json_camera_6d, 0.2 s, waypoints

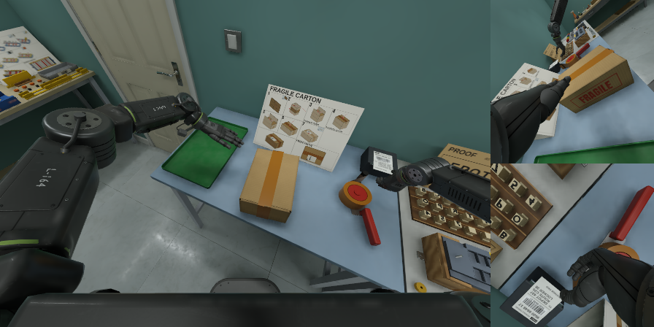R 568 50 672, 37 -35 86, -20 88 44, 25, tips 13 21 104, 17 58 105, 3 58 105, -10 59 102, -23 61 92. L -100 -63 682, 6 64 77, -100 -2 9, 25, tips 47 -88 62, 23 -121 81, 3 -129 85, -15 -120 85, -34 -103 72. Base. Head 0 52. Camera 1530, 0 -61 -79
{"right": {"position": [0.568, 0.050, 0.672], "rotation": [0.908, 0.331, -0.259, -0.196, 0.878, 0.436], "gripper": 0.025, "thumb": [0.013, 0.021, 0.104], "index": [0.017, 0.058, 0.105], "middle": [0.003, 0.058, 0.105], "ring": [-0.010, 0.059, 0.102], "little": [-0.023, 0.061, 0.092]}, "left": {"position": [-0.100, -0.063, 0.682], "rotation": [-0.075, 0.772, -0.631, -0.995, -0.021, 0.093], "gripper": 0.025, "thumb": [0.047, -0.088, 0.062], "index": [0.023, -0.121, 0.081], "middle": [0.003, -0.129, 0.085], "ring": [-0.015, -0.120, 0.085], "little": [-0.034, -0.103, 0.072]}, "base": [0.000, 0.000, 0.000], "head": [-0.001, 0.909]}

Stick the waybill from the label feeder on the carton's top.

{"right": {"position": [0.574, 0.051, 0.688], "rotation": [0.908, 0.331, -0.258, -0.196, 0.879, 0.436], "gripper": 0.025, "thumb": [0.013, 0.020, 0.104], "index": [0.017, 0.058, 0.105], "middle": [0.003, 0.058, 0.105], "ring": [-0.010, 0.059, 0.102], "little": [-0.023, 0.061, 0.092]}, "left": {"position": [-0.100, -0.063, 0.683], "rotation": [-0.076, 0.772, -0.631, -0.995, -0.022, 0.093], "gripper": 0.025, "thumb": [0.047, -0.087, 0.062], "index": [0.023, -0.120, 0.082], "middle": [0.003, -0.128, 0.086], "ring": [-0.015, -0.122, 0.081], "little": [-0.034, -0.103, 0.072]}, "base": [0.000, 0.000, 0.000], "head": [0.001, 0.909]}
